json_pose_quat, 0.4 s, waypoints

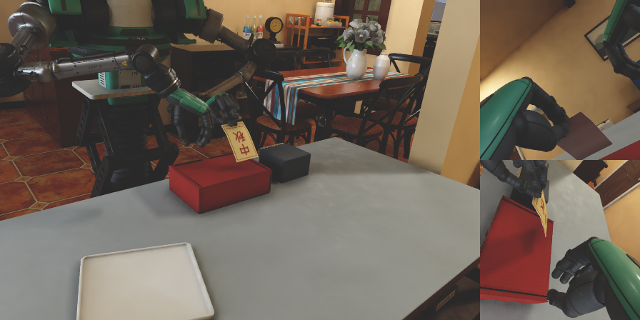R 491 -49 179, 6 -2 -100, 38 93 1, 15, tips 15 32 124, 21 62 125, 4 62 125, -12 63 122, -27 65 109. L 434 113 182, 88 -4 -48, -48 1 -88, 0, tips 14 -42 123, 20 -51 125, 6 -52 124, -10 -42 56, -22 -42 51. Base. Camera 1246 -536 503, -70 60 -38, 63 78 6
{"right": {"position": [0.491, -0.049, 0.179], "rotation": [0.032, 0.193, 0.981, -0.002], "gripper": 0.015, "thumb": [0.015, 0.032, 0.124], "index": [0.021, 0.062, 0.125], "middle": [0.004, 0.062, 0.125], "ring": [-0.012, 0.063, 0.122], "little": [-0.027, 0.065, 0.109]}, "left": {"position": [0.434, 0.113, 0.182], "rotation": [0.351, -0.597, 0.619, -0.371], "gripper": 0.000, "thumb": [0.014, -0.042, 0.123], "index": [0.020, -0.051, 0.125], "middle": [0.006, -0.052, 0.124], "ring": [-0.010, -0.042, 0.056], "little": [-0.022, -0.042, 0.051]}, "base": [0.000, 0.000, 0.000]}

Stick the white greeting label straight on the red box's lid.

{"right": {"gripper": 0.016, "thumb": [0.015, 0.031, 0.124], "little": [-0.027, 0.066, 0.109]}, "left": {"position": [0.445, 0.064, 0.173], "rotation": [0.349, -0.595, 0.621, -0.372], "thumb": [0.018, -0.064, 0.112], "index": [0.020, -0.037, 0.119], "middle": [0.005, -0.041, 0.118], "little": [-0.021, -0.041, 0.051]}}
